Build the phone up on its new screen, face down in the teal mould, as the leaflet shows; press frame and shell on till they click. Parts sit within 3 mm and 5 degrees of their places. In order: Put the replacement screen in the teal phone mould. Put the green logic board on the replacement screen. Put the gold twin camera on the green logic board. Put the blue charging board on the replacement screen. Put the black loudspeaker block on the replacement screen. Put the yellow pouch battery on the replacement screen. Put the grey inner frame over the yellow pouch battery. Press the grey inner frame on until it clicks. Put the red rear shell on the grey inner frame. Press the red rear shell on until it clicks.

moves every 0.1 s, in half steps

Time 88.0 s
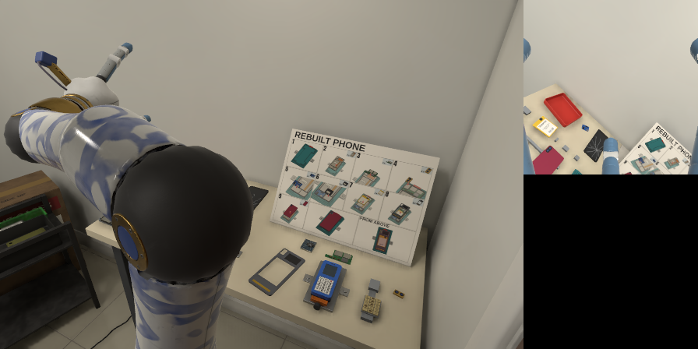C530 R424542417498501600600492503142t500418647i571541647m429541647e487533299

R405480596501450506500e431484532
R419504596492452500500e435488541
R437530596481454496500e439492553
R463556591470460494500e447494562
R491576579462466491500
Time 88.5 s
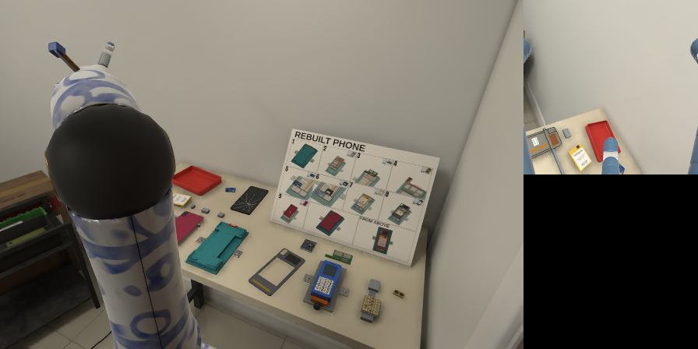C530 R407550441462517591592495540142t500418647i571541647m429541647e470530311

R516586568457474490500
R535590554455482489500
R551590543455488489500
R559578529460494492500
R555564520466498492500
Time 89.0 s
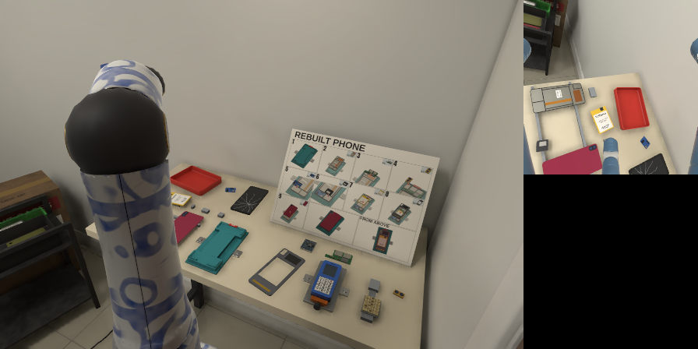C530 R416571452454549574586503551142t500418647i571541647m429541647e465531327

R543546510474500493500e504508532
R527528505485500495500
R513510502494500499500
R502502500
hold
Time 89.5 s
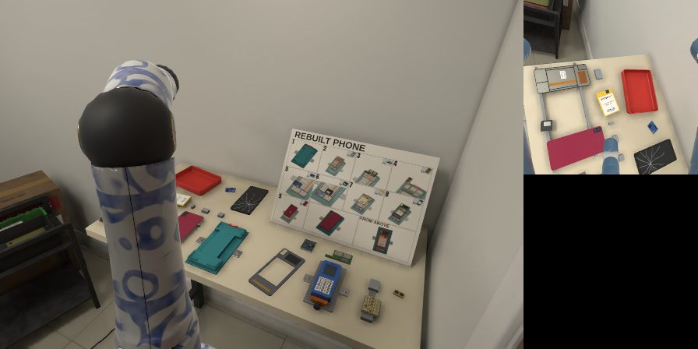C530 R422578453455559567586507551142t500418647i571541647m429541647e466533331

hold
B501501500
B505509500
B513521500
B520533500
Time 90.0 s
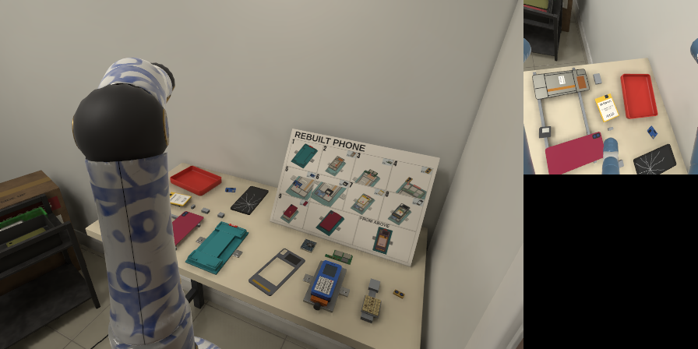C530 R418577458455559567586507551142t500418647i571541647m429541647e463533335

B523538500
B520535499
B514524500
hold
hold
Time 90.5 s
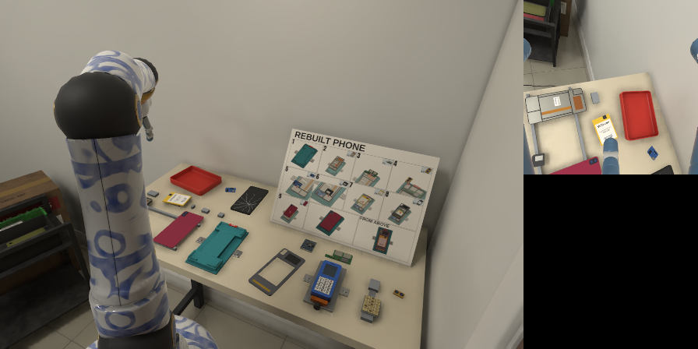C530 R408578469455559567586507551142t500418647i571541647m429541647e452533347

hold
hold
R496514501498502502500t500502500i499499500m501499500
R493530497495504507500t500507500i494496500m506496500
R483560497491510514500t500512500i490494500m510494500
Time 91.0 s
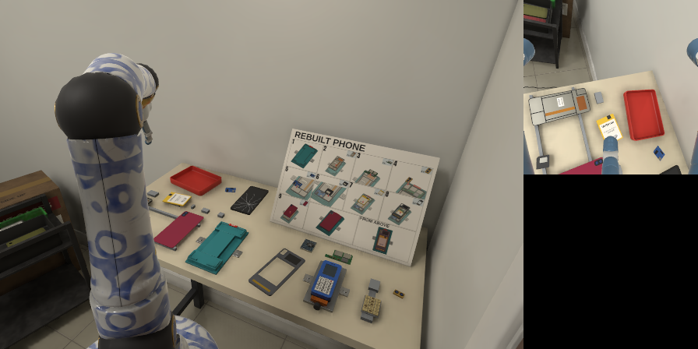C530 R407582468455559567587511549138t500423647i567538647m433538647e451533347

R477586498484516522500t500511500i490495500m510495500
R475600497476522525500t500509500i491495500m509495500
R477604496468524523500t500506500i491495500m509495500
R475600497456526515500t500505500i491494500m509494500
R478592500446528505500t500505500i491495500m509495500
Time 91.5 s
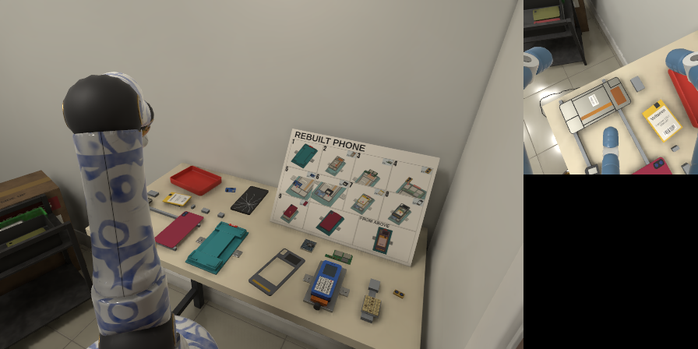C530 R400608467457570557590537522106t500436647i552530647m448530647e448536356

R480586500442532493500t500506500i497498500m503498500
R484582501442532485500t500507500i496498500m504498500
R486580501443534481500t500508500i497498500m503498500
R486582503445536478500i487493499m513493499
R486584503450534475500t500498500i499500500m501500500
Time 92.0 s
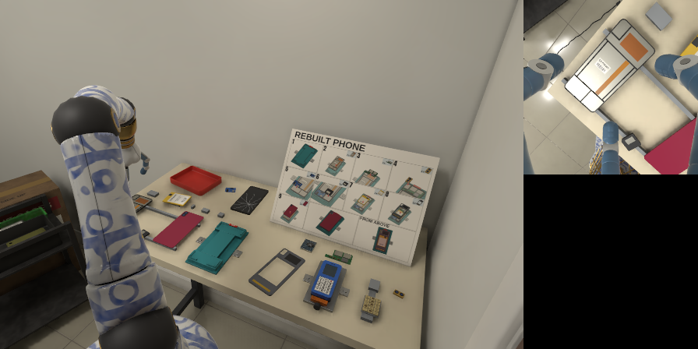C530 R397630467482595524594524478085t500446647i542524647m458524647e431548374

R487586505454532474500t500501500i501501500m499501500
R491582504463526477500
R494570501474518481500
R496552499486510489500
R498534500
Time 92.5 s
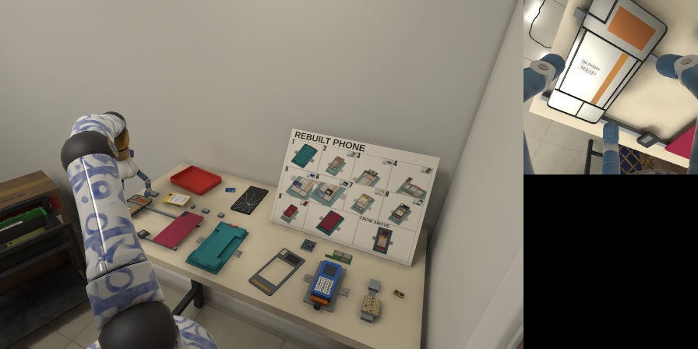C530 R395649467500600500591500458090t500447647i546527647m454527647e419570390

R500516500
R500504500500500500500
hold
hold
R502500500
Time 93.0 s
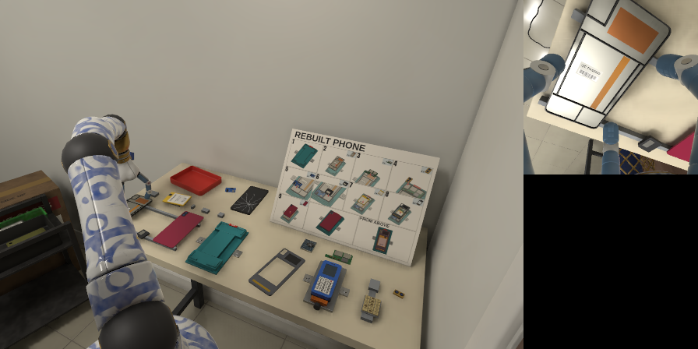C530 R395650467500600500591500458090t500447647i546527647m454527647e419572390

R504502497
R503506493500500502500
R503508493
R501510496
R500510500
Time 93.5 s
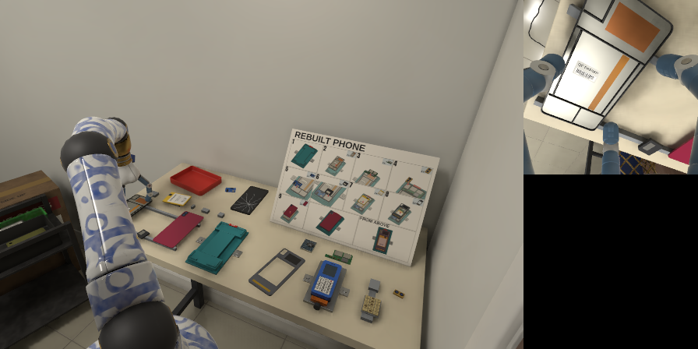C530 R396652466499600500591501458090t500447647i546527647m454527647e419570390

R500512500
R500512500
R500512500
R500512500
hold
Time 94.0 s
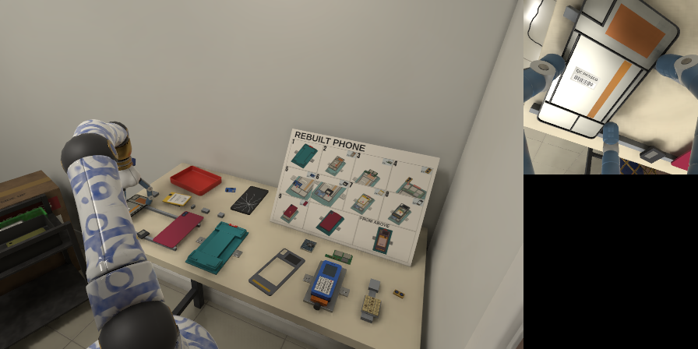C530 R396655466499600500591501458090t500447647i546527647m454527647e419572390

hold
R500500500
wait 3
Rt500501499
hold
R502500500t500504500i496498500m504498500
R502500500500500498500t500505501
Ri496497500m504497500
Rt500505500i496497500m504497500
Rt500502500i498498500m502498500
Rt500506499i494496499m506496499
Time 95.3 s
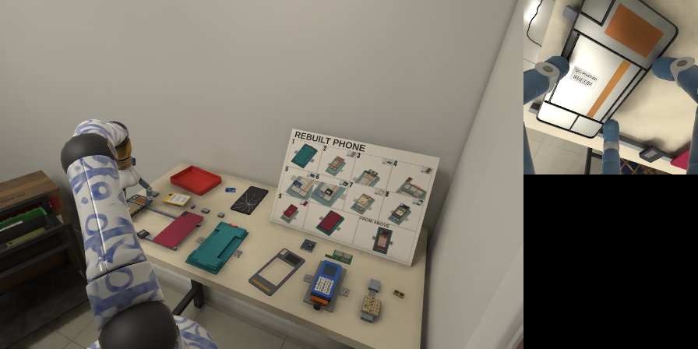C530 R396655466500600500591500458082t500451647i542525647m458525647e419571390

Rt500508499i492494499m509494499
Rm508494499
hold
hold
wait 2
R504488497
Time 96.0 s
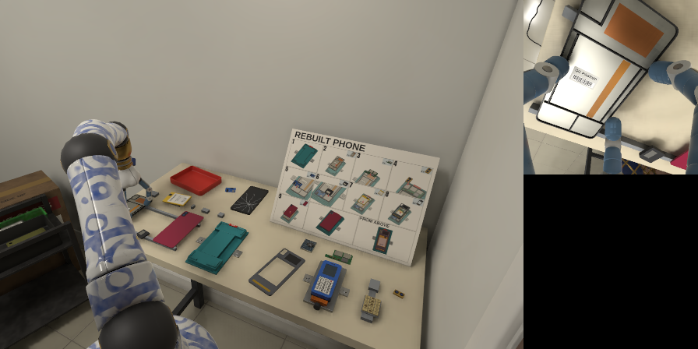C530 R396655466500600500591500458077t500450647i538525647m463525647e419571390

R509472494
R530454486
R554442473
R578446462
R593456453
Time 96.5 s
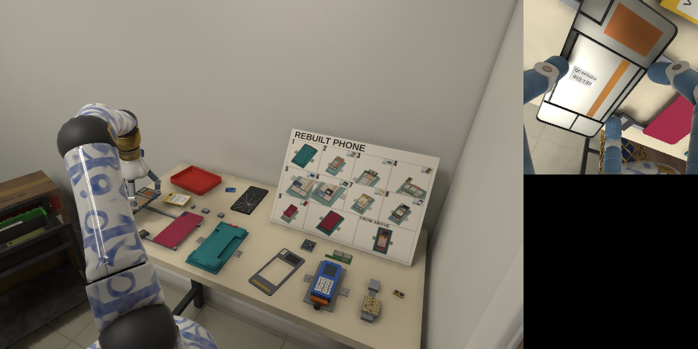C530 R409643460500600501591500458076t500450647i537525647m464525647e424560384

R602468449
R606476446
R608484446
R608490446
R608494446498500498500
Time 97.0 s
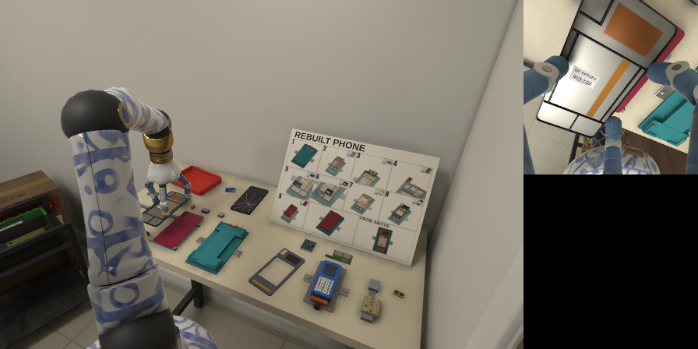C530 R436638446500600501591501458076t500450647i536525647m464525647e436545372

R608500448
R606506448
R608510446
R604516449
R599524452
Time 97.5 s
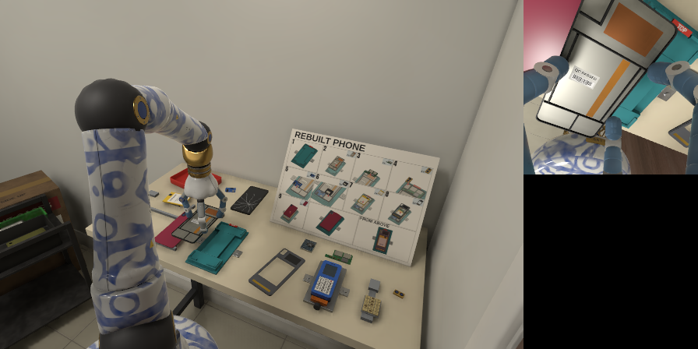C530 R463641433500600501591500458076t500450647i536525647m464525647e447539364

R580532460
R563534467
R537530480
R517524493
hold
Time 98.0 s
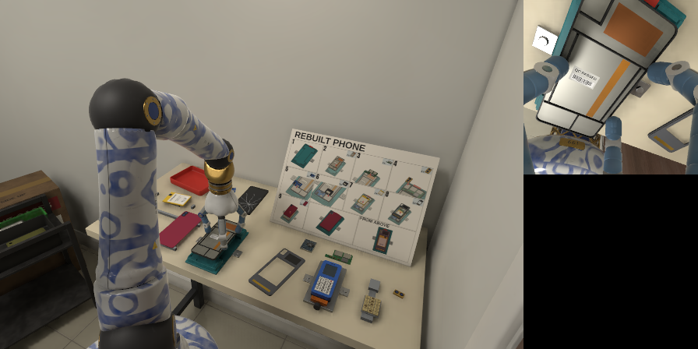C530 R475649427500600500591500458076t500450647i536525647m464525647e451539365

R500504500
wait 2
R500502500
R502506500
R502510500
R500510500498500498500
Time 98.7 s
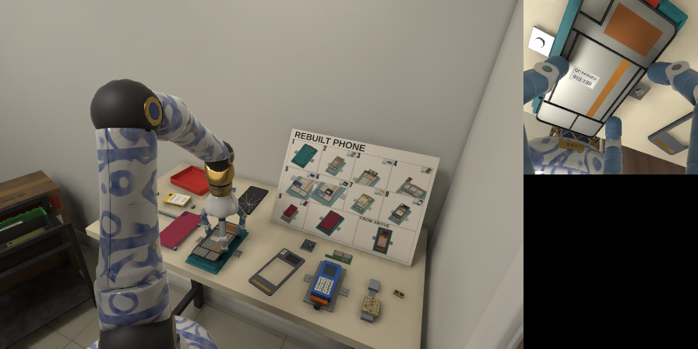C530 R475651427501600500591499458076t500450647i536525647m464525647e451540366

R500510500
R500512500500500500500
R500510500
R500508500
R500506500
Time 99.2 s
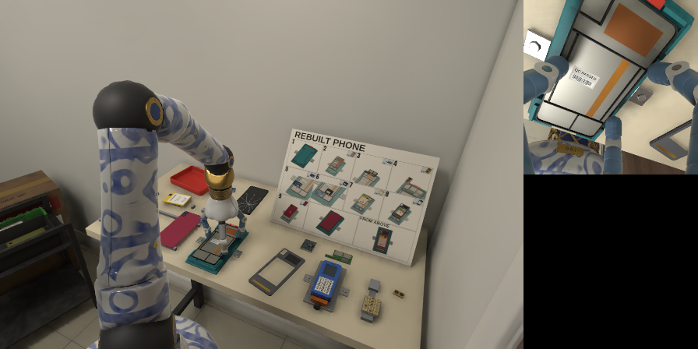C530 R475653427501600499591499458076t500450647i536525647m464524646e451541368

R500500500
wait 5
Rm502495499
Rt500506500i500496500m500496500
Rt500502500i505499500m495499500
Rt500498500i509501500m491501500
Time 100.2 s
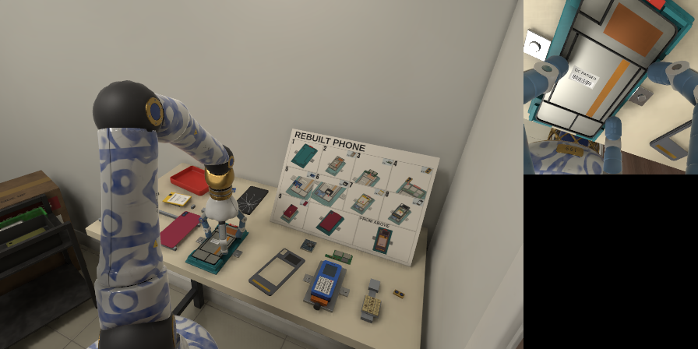C530 R475653427501600499591499458078t500450647i538524647m463524646e451540368

Ri509502500m490502500
Rt500497500i507502500m492502500
Ri503501500m497501500
R500500500t500497500i501500500
hold
hold
Rt500498500
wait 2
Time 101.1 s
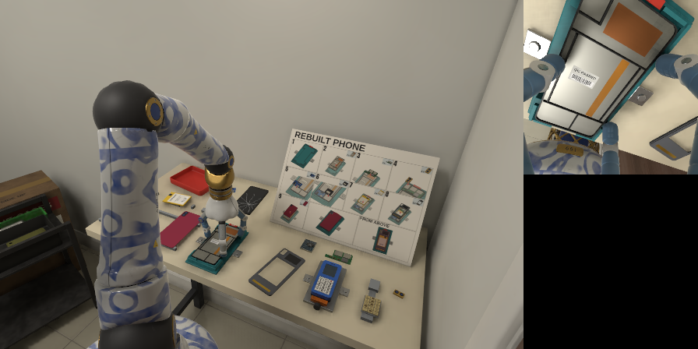C530 R475653427501600499591499458090t500447647i546526647m454526647e451540368

R500496500
R500490500
R500486500t500501500
R500484500
hold
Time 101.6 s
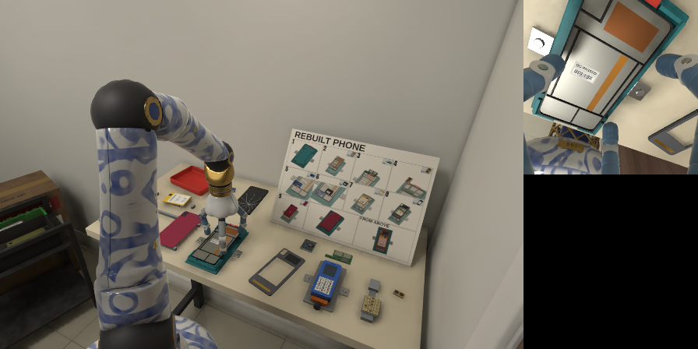C530 R475650427501600499591499458090t500447647i546526647m454526647e451540366

R500496500
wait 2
Rt500499500i501501500m499501500
Rt500493502i506504502m494504502
Rt500483502i515509502m485509502
Rt500479501i521512500m479512500
Rt500481499i518511498m482511498
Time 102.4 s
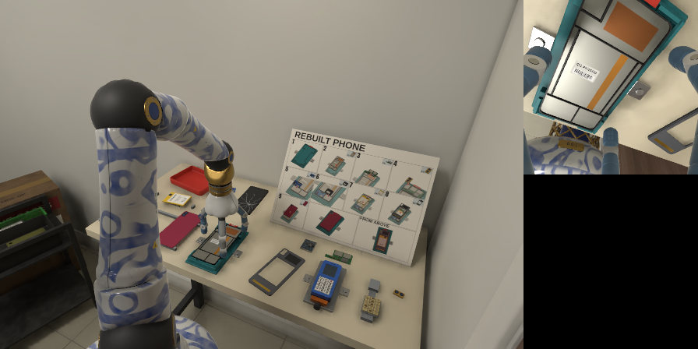C530 R475650427501600499591499458122t500431649i560534649m440534649e451540366

Rt500487498
Ri505503499m495503499
hold
hold
R502484500t500510500i495497500m505497500
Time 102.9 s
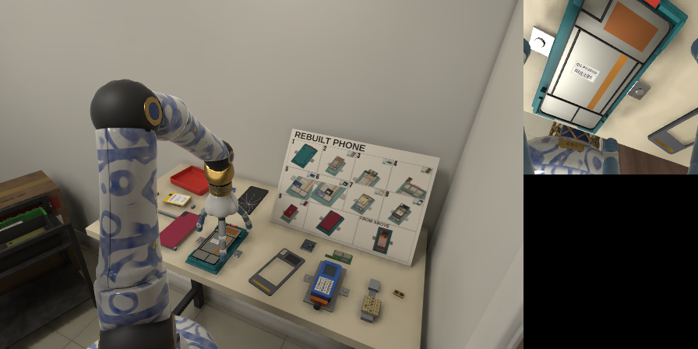C530 R475650427501600499591499458142t500418647i571541647m429541647e451540366

R508468498502500500500t500513500i490494500m510494500
R526450497514502497500i490494500m510494500
R548438495525504493500t500507499i491495499m509495499
R567440489536506489500t500506500i491495500m509495500
R581452486544508483500t500505500i490494500m510494500
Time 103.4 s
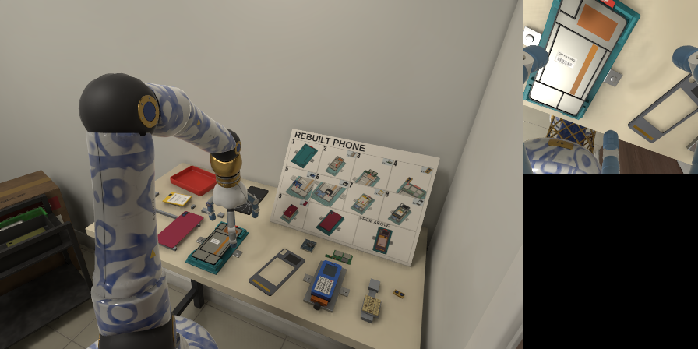C530 R484638427506599516590502456116t500434647i557533647m443533647e455534352

R589466486547508478500t500506500i490494500m510494500
R593474488544510477500t500507500i490494500m510494500
R600480488536512477500t500507500i496498500m504498500
R610486490526514478500t500508500i496498500m504498500
R618492491515516483500t500508500
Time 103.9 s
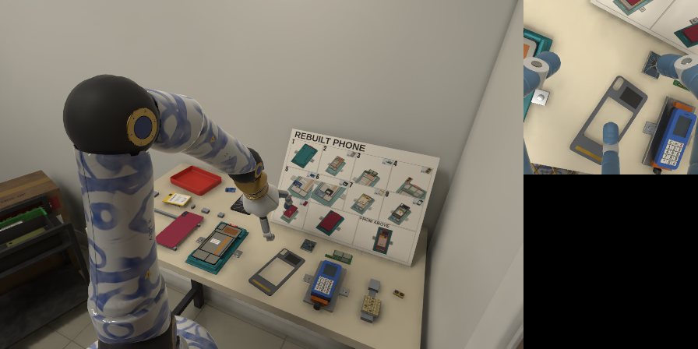C530 R510630424526585546586502448092t500444647i546527647m454527647e460531338

R622498490504518489500t500501500i493496499m507496499
R622502490490516500500t500513499i476486495m524486495
R623508492479514508500t500501500i501500500m499500500
R619514493474514515500t500501500i506504501m494504501
R611518494475512517500i512507502m488507502
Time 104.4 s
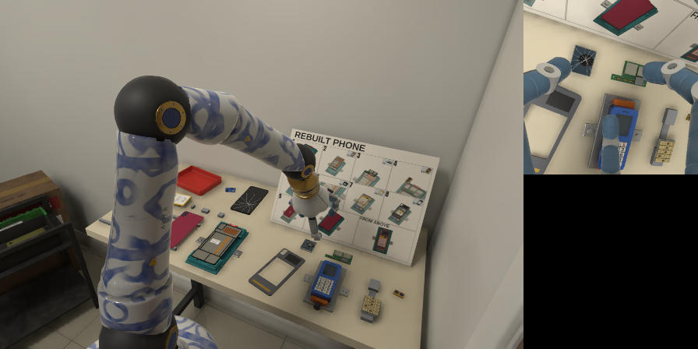C530 R541631422529589534578498437076t500451647i538522646m462522646e467536356

R596526493478508514500
R576532495486506511500
R548530497493504505500
R524522497
R506512499
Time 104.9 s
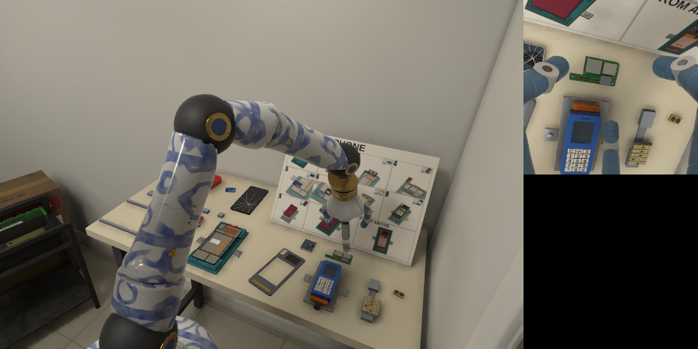C530 R558638420522595522575498434083t500450647i543525647m457525647e479546371

hold
R500500500
hold
Rt500503500i498498500m502498500
R500500502t500508497i493496497m507496497
R500502502t500512492i490494492m510494492
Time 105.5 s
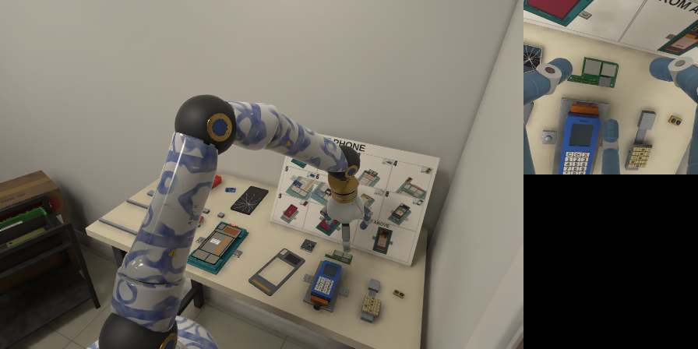C530 R558639420523595522575497434078t500454646i541523646m459523646e479546371

R501504504t500512490i490494490m510494490
R501506504t500512489i489494489m511494489
R500510508t500510493i490494493m510494493
R500512508500502502500i490495496m510495496
R500514510499504504500i492495499m508495499
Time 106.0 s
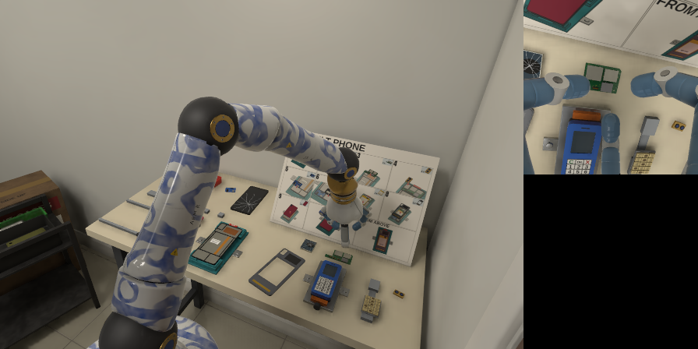C530 R558642422522595522574498433038t500472633i523513633m477513633e480547372

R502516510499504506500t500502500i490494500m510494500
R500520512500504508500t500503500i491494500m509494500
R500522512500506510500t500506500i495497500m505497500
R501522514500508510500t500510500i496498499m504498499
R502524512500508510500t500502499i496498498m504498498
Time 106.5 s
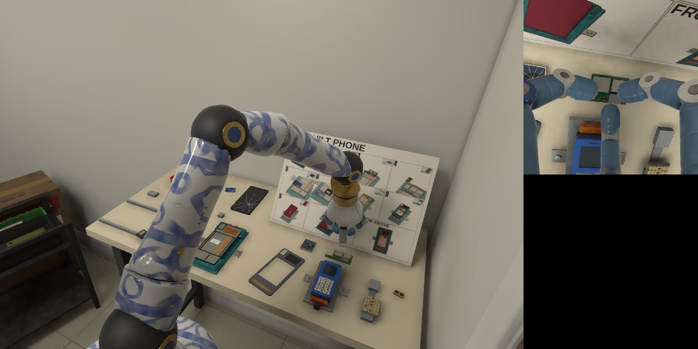C530 R558647425515597520571503429017t500480633i513507633m487507633e484552377

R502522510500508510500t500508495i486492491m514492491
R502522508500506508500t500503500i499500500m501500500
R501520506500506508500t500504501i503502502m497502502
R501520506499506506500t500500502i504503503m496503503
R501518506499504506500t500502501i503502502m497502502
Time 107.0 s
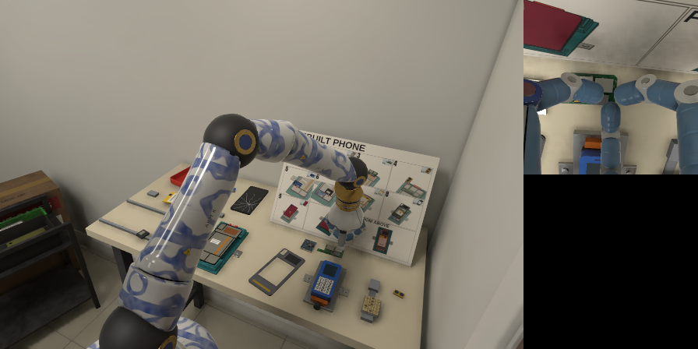C530 R559653427509598518566508425011t500484632i511506632m489506632e488557380

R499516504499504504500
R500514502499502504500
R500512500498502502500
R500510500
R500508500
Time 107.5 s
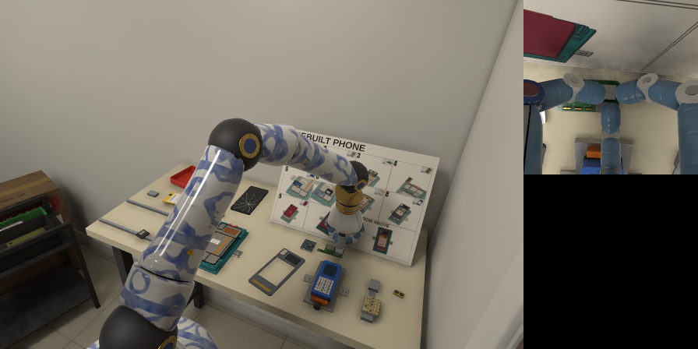C530 R558656428507598517564509424012t500486633i512507633m488507633e489560382

hold
R502502500
hold
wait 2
R487504507506498499500
R476506513510496498500
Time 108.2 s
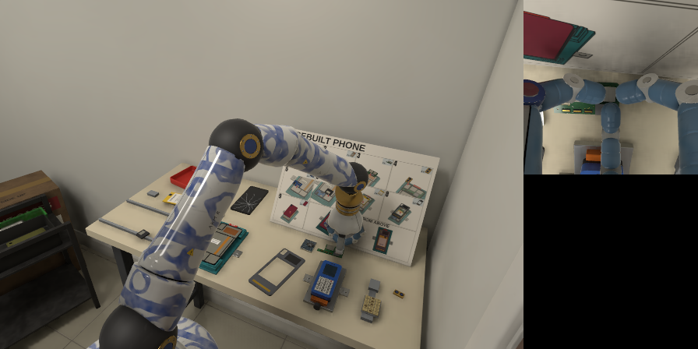C530 R558657428507598519565510424012t500486633i512507633m488507633e489559382

R470506514512496498500
R472506514512496498500
R482504510508498498500
hold
hold
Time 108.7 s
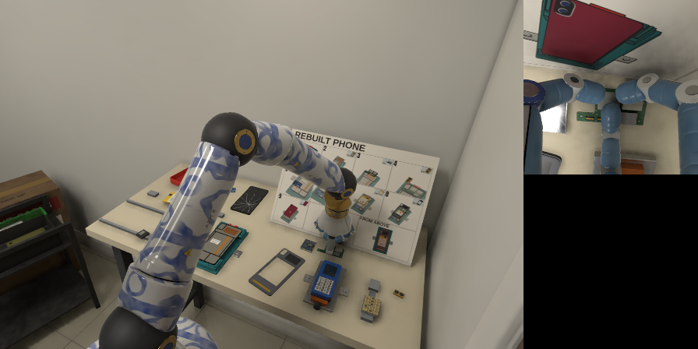C530 R553658431509596526567514427012t500486633i512507633m488507633e487556379

hold
R500502500
R500508500
R500512500
R500512500
R500510500
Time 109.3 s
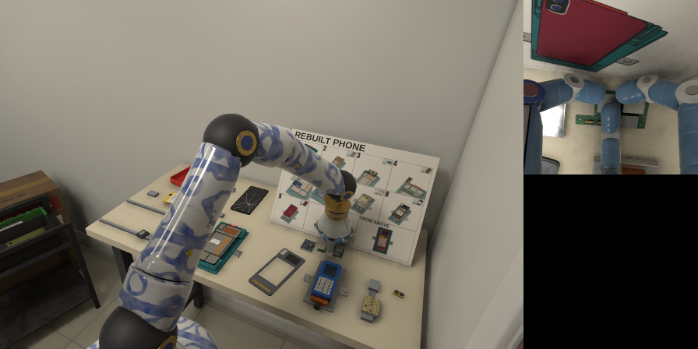C530 R553660431508596526567514427011t500486633i512507633m489507632e488557380

R500498500
hold
hold
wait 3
R500502500
R502504498502498500500
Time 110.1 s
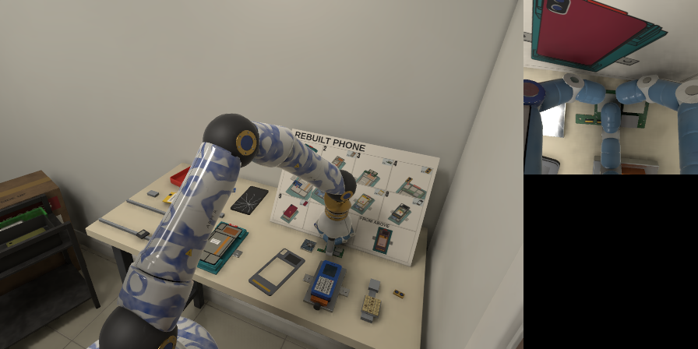C530 R553660431508596526567514427012t500486633i512507633m489507632e488557380

R512504487m499501501
R524504479m498501501
R529504474
R527502474m497502502
R529502474m497503503
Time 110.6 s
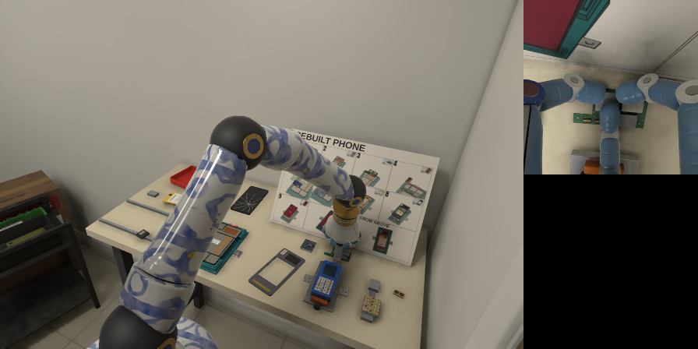C530 R558660426508596527567515428011t500486633i512507633m489505631e491557378

R531502471
R531502471m497504504
R529502472m496504504
R529502474
R529504474m496504504
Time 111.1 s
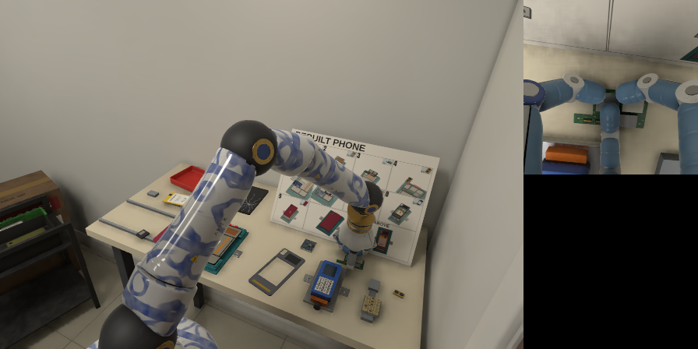C530 R565660420508596527567515428011t500486633i512507633m489506632e496558375

R526504477
R520502480m496505504
R512498487
R505492495
R502478500m496504503
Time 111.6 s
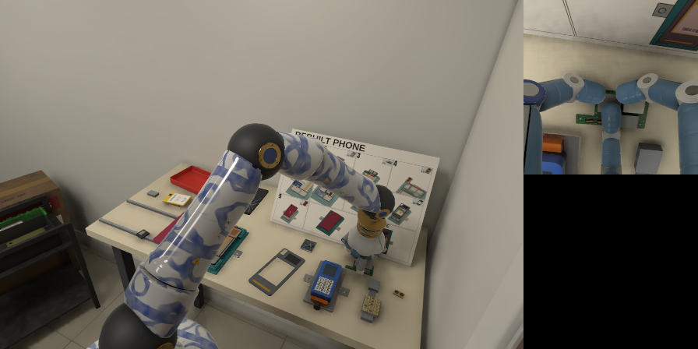C530 R570659416508596527567515428013t500486633i512507633m487509634e498558373

R502470500
R500476500m501498499
Rm503497498
hold
Rm502498498
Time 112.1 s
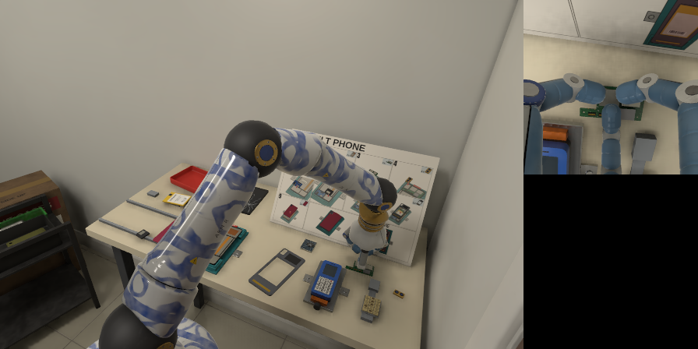C530 R570655416508596527567515428013t500486633i512507633m487508634e497557373

R500498500t500498500i502501500m499500499
R500492500498496498500t500492500i507504500m493503499
R502484498495486497500t500486501i512506500m488506500
R503480495491466494500t500484501i514508500m486508500
R506480491486446489500m490506500
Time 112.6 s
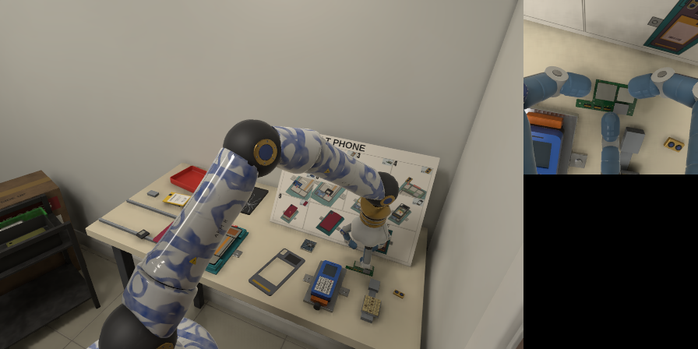C530 R570652415508597524579508439041t500471634i524514633m476514633e497556372

R508484488479428486500t500495500
R509488484476416484500t500499499
R511498484475412487500
R511504484476412491500
R509514486475412495500
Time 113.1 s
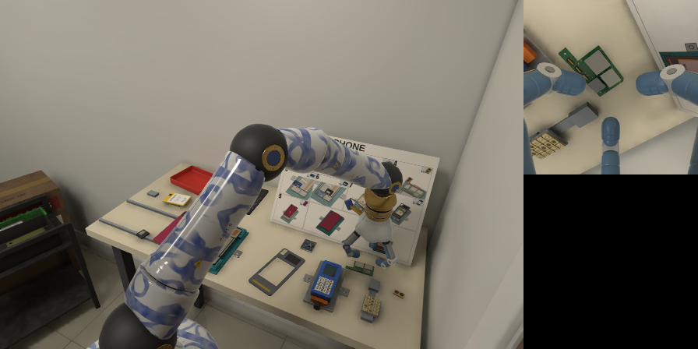C530 R573651410507599509599492511048t500468633i528516633m472516633e500558372

R508518488477416496500
R505520493480430500500
R501520496484444501500
R502518498490464502500
R500514500496480501500
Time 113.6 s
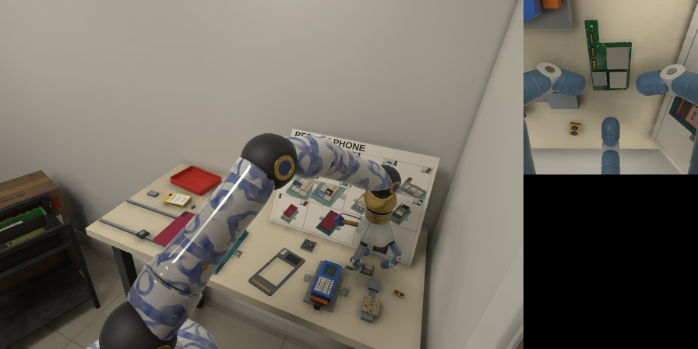C530 R574656409506600498580497559048t500468633i528516633m472516633e504563373

R500508500
hold
hold
hold
R500504500
R500510498
